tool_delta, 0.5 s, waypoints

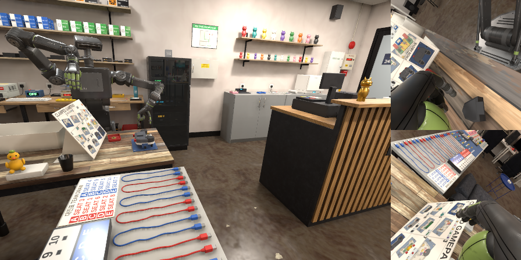R -706 137 1134, 0 100 0, 42 0 -91, 96, tips 15 -12 123, 21 106 124, 4 106 125, -13 107 122, -28 104 102. L -375 419 1345, 12 98 -18, 99 -11 6, 44, tips 15 -6 124, 15 -87 125, 6 -44 74, -10 -40 66, -21 -39 59. Base. Camera 1244, 1 32 95, 100 -4 0

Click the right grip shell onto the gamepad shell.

R500500500500500500500 L501501506512521517501t500500500i500500500m500500500r500500500l500500500 B500500500
